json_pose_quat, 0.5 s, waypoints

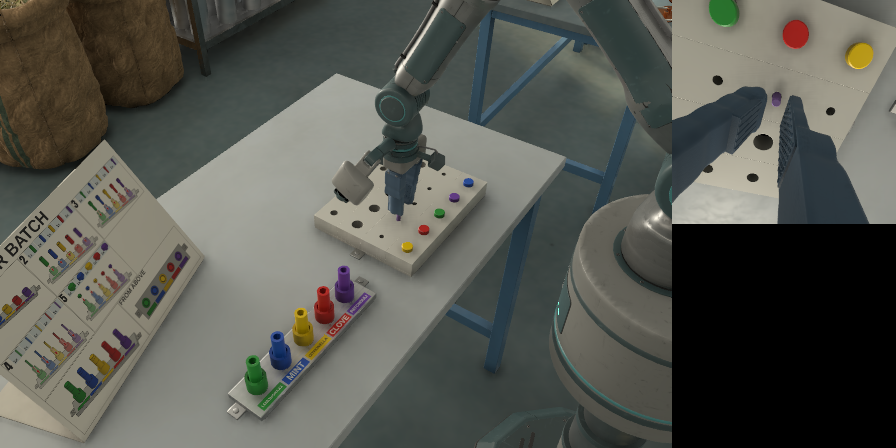R 511 -61 78, 0 1 -100, 25 97 1, 16. Base. Camera 220 849 929, 31 -66 -68, -92 -40 -4
{"arm": {"position": [0.511, -0.061, 0.078], "rotation": [0.001, 0.126, 0.992, 0.003], "gripper": 0.016}, "base": [0.000, 0.000, 0.000]}

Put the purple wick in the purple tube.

{"arm": {"position": [0.511, -0.064, 0.048]}}
